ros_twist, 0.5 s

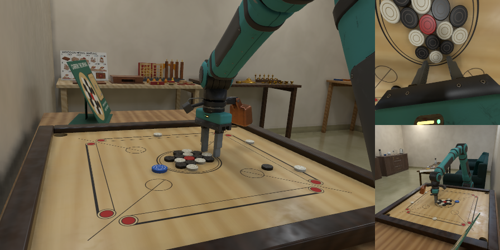R 850 -137 18, 0 1 -100, 96 29 0, 45. Base. Camera 107 215 289, 91 -34 -23, -33 -94 5

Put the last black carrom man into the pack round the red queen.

twist: {linear: {x: -0.125, y: -0.117, z: 0.023}, angular: {x: -0.01, y: 0.00, z: -0.50}}
gripper: {position: 0.045}
cmd_vel: {linear: {x: 0.000, y: 0.000}, angular: {z: 0.000}}
